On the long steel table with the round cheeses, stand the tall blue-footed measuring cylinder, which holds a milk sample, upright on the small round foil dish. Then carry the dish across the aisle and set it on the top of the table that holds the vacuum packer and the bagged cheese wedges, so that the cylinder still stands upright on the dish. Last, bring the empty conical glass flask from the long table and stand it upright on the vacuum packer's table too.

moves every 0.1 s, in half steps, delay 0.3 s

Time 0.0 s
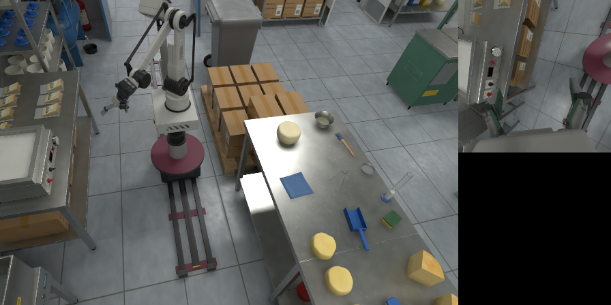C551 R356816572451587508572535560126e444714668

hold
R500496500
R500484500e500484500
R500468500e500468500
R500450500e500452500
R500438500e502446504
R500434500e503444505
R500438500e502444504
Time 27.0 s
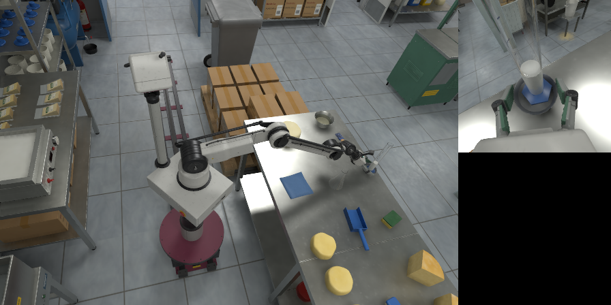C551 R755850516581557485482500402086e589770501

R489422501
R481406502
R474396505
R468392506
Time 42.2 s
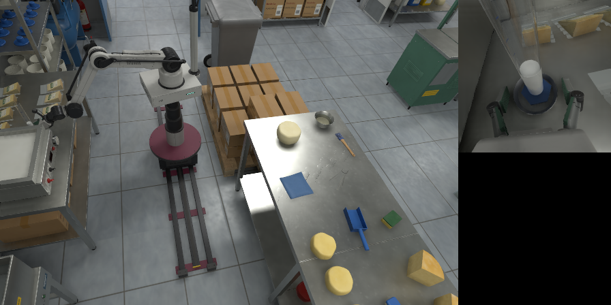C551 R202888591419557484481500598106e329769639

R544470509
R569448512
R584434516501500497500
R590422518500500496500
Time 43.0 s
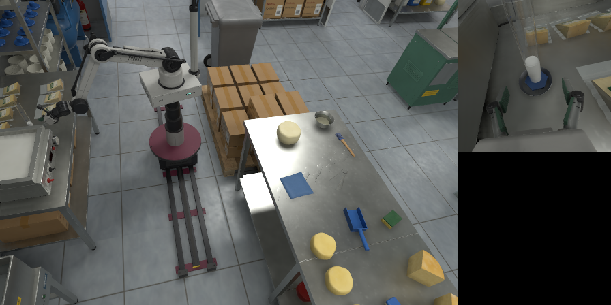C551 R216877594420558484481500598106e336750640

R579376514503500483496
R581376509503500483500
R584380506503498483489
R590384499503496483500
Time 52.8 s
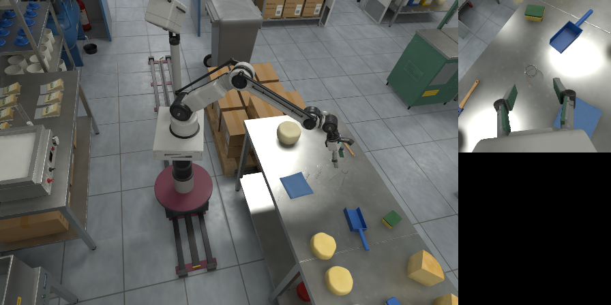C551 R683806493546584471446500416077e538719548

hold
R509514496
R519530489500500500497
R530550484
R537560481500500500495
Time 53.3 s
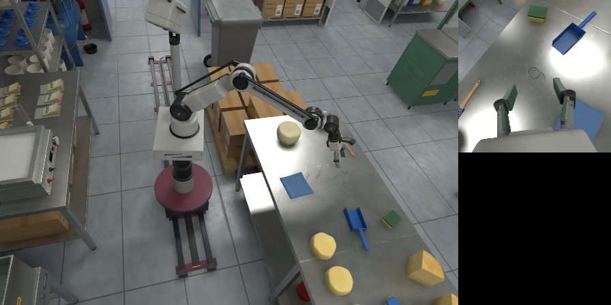C551 R684806493546584471447500415077e539719547

R539566480
R541566479
R536558482
R528546485
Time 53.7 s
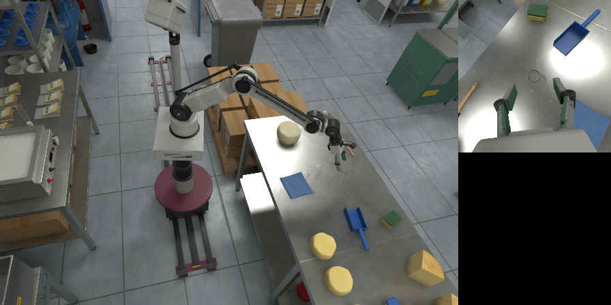C551 R688813491546584471447500415077e544727545

R517530490
hold
hold
R502502499
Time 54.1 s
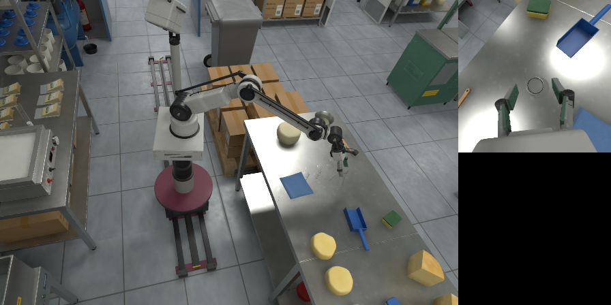C551 R694822488546584471447500415073e550734543

hold
hold
hold
R500500500500500500460
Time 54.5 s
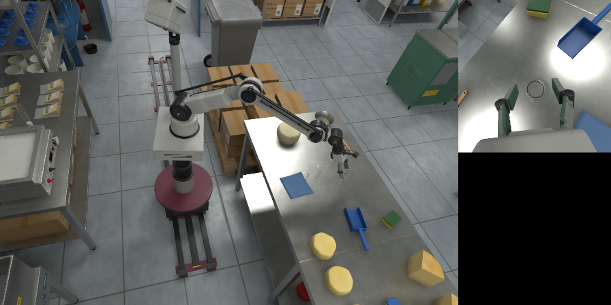C551 R695824487546584471447500415073e550735543

R500500500500500500460
R500500500500500500460
R500500500500500500467
hold
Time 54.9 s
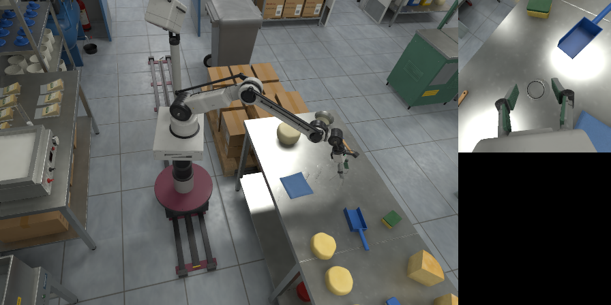C551 R695824487546584471447500415062e550735543

hold
R500496500
R498474501500500500492
R496446500
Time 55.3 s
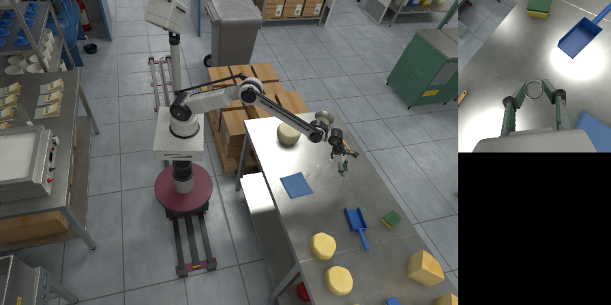C551 R695824487546584471447500415035e550735543

R481412498500502500500
R463392491
R431400483500506500500
R398420474500508500500
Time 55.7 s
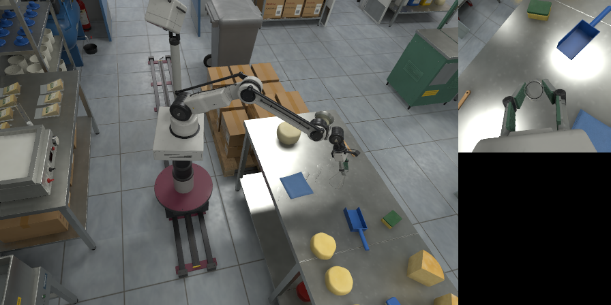C551 R694817487546584471447500415035e548733543

R376444469500510500500
R363456466500510500500
R360462468500510500500
R359466466500512500500
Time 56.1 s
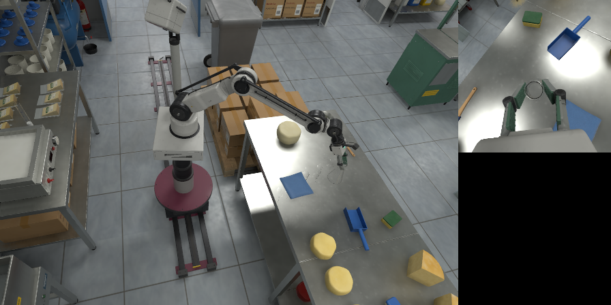C551 R681803484545584469444500417035e537719545

R357468467501512502500
R357468467501512502500
R357470467501512502500
R357472467500514500500
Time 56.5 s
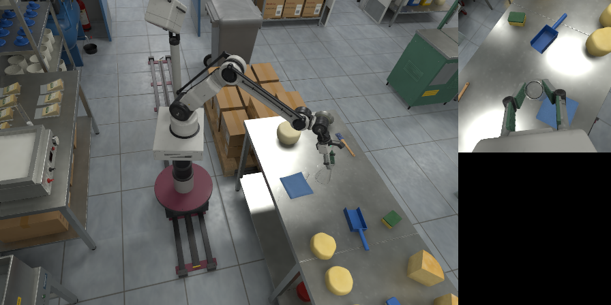C551 R658798478544583467439500421035e521705546

R359476466500514500500
R356482465498516501500
R356490465499516503500
R354496466501518502500
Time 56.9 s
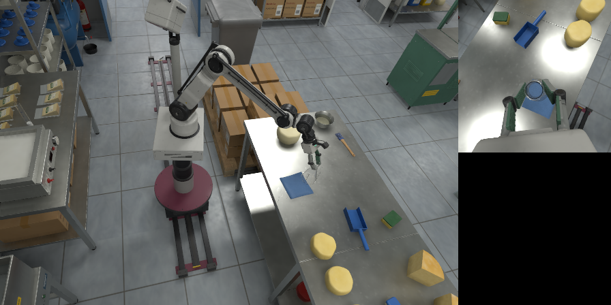C551 R636793473542583464434501425035e505696549

R354498466501518502500
R354500466500518500500
R354500464500518500500
R355500463500520500500
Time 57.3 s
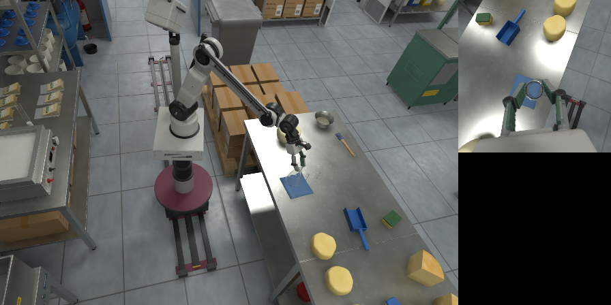C551 R613792467538584460427500431035e491690553

R356500465501522502500
R354500466499522503500
R354500466499522503500
R354498466498522501500
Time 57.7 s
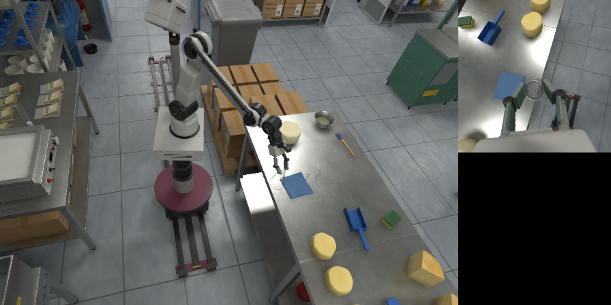C551 R590792461534584457421501439035e479686558

R356498465500524500500
R364500468500524500500
R384500472501520502500
R411500479501516502500
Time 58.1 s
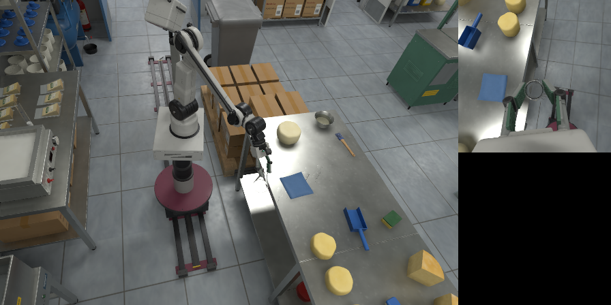C551 R566792456528583453414500449035e469685564

R446500487
R472500493
hold
R497500499498502501500
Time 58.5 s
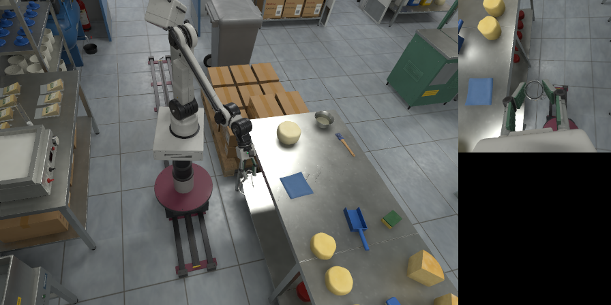C551 R550792452523584451409501458035e464684568

hold
hold
R500498500500500500500
B499501498
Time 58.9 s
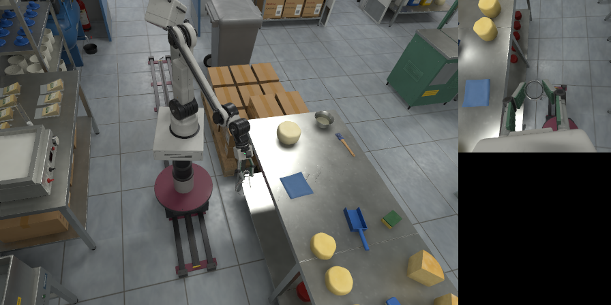C551 R549792452523584450409500459035e464684569

B498505492
B498511483
B497518474
B495524466
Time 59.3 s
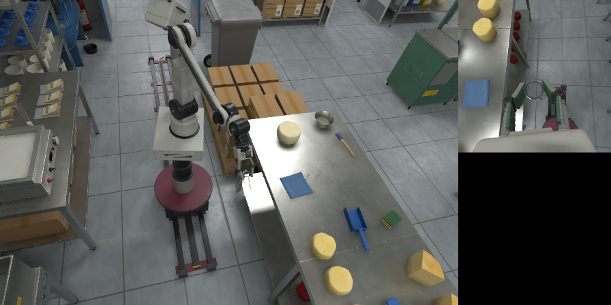C551 R547792451522584450408500460035e463684569

B492529458
B490534450
B488540442
B484545436
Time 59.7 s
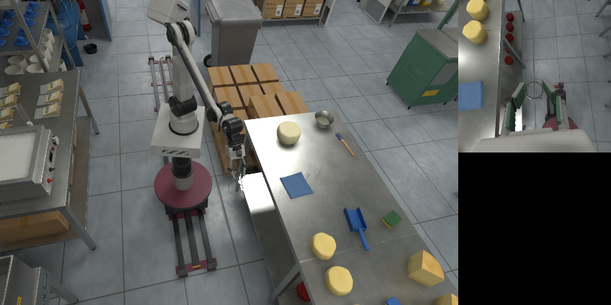C551 R534792452517584448405500468035e460684578

B480549430
B476552426
B471553422
B467554419
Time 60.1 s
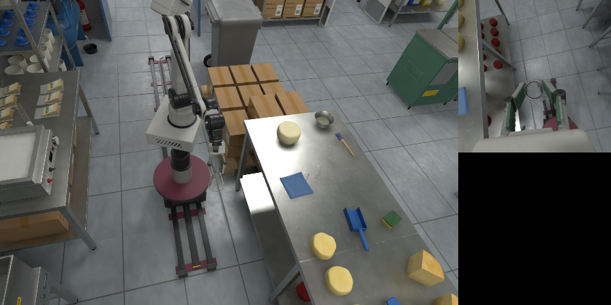C551 R504792458508584446401500486035e455684595

B463554416
B458553415
B455551415
B453547416
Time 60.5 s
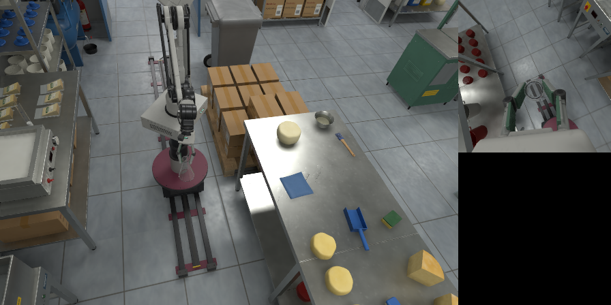C551 R463792474495584446400500510035e447684618

B452542418
B451538420
B452533424
B454527429
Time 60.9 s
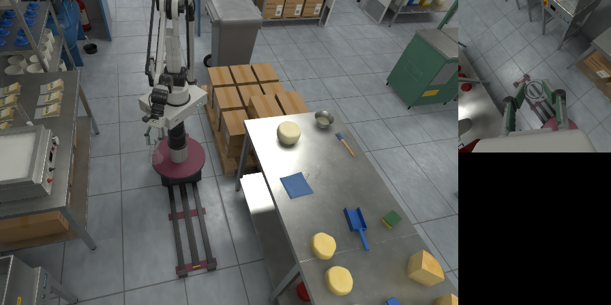C551 R417792501482584448406500534035e438684644

B457522434
B461518440
B465514447
B470511455
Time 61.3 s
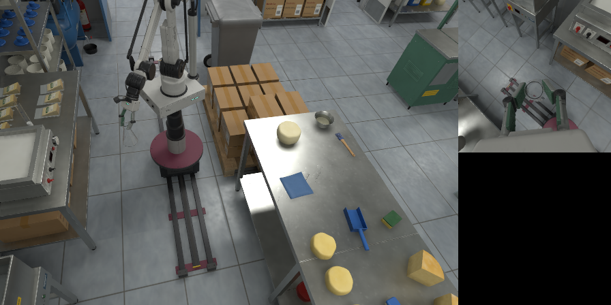C551 R380792530471584454415500553035e430684666

B475508463
B481505471
B487503479
B493502488
